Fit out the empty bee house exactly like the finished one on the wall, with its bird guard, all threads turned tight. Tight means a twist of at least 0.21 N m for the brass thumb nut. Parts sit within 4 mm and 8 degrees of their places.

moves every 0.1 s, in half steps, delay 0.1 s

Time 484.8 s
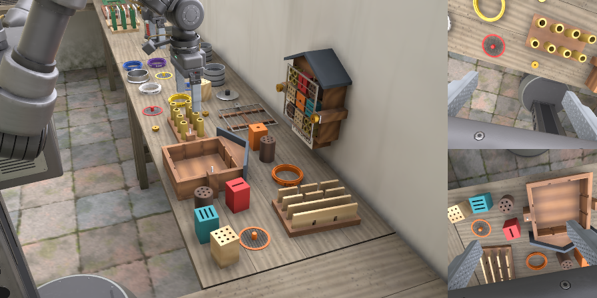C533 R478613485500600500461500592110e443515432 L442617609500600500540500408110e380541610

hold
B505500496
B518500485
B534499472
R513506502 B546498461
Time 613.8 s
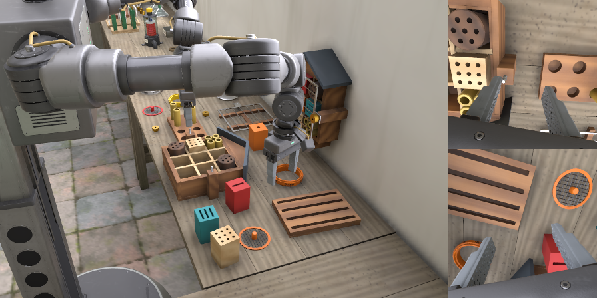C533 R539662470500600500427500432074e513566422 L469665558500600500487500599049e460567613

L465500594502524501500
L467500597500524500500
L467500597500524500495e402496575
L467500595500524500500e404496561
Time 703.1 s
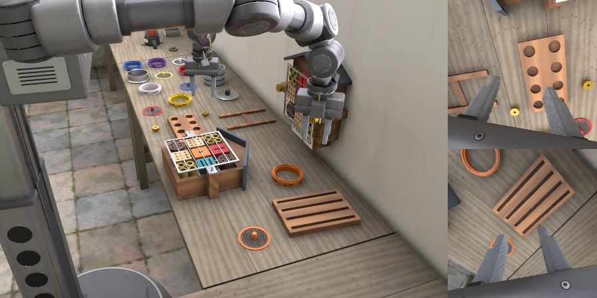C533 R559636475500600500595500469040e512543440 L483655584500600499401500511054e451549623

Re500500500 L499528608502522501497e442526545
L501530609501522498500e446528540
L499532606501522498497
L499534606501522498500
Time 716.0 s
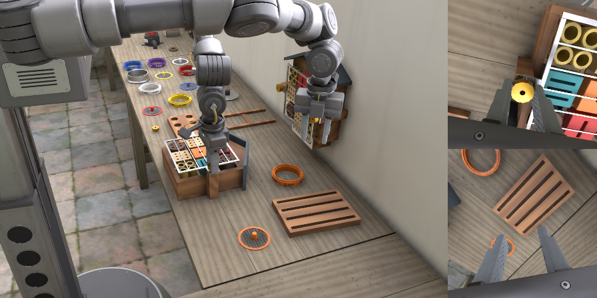C533 R558636475500600500595500469040e512543440 L492670492500600500466500594026e481569542

hold
hold
hold
L501502498
L498502499
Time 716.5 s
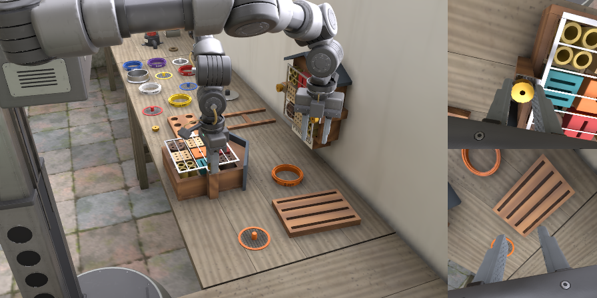C533 R558636475500600500595500469040e512543440 L492670492500600500466500594026e481569542

hold
L498502501
L498502501500502500500
hold
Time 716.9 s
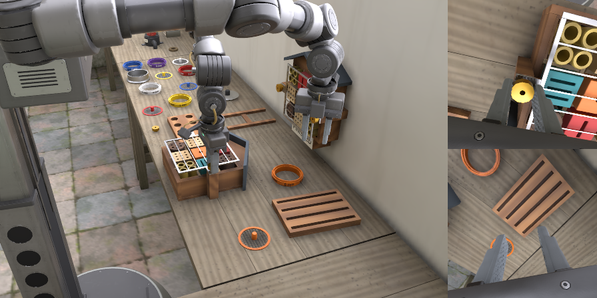C533 R558636475500600500595500469040e512543440 L492670492500600500466500594026e481569542

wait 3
L495504503
L493502504
hold
L500500500500500500500
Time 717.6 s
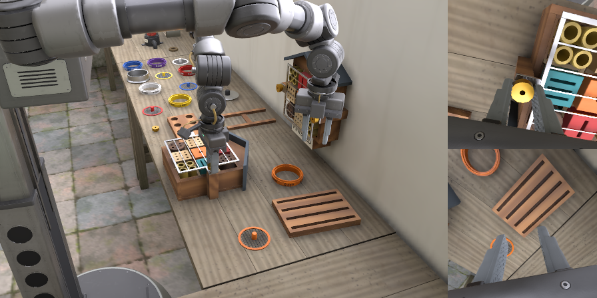C533 R559636475500600500595500469040e512543440 L492670492500600500467500594026e481569543

hold
hold
hold
hold
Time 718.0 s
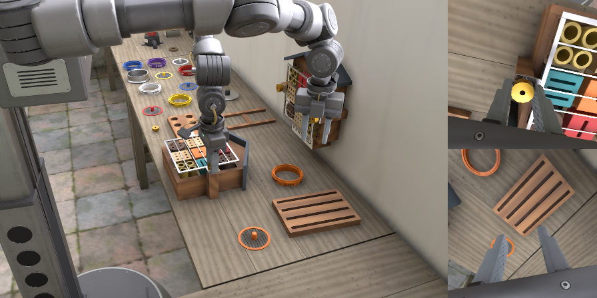C533 R558636475500600500595500469040e512543440 L492670492500600500467500594026e481569542

L500500500500500500511
hold
hold
hold
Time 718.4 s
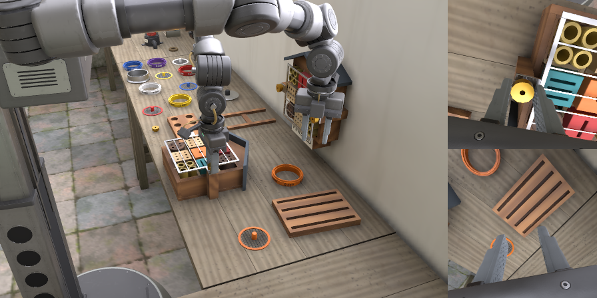C533 R558636475500600500595500469040e512543440 L492670492500600500467500594037e481569542

L499494502
L497476503
L492462512500496500500
L475464541500482500500
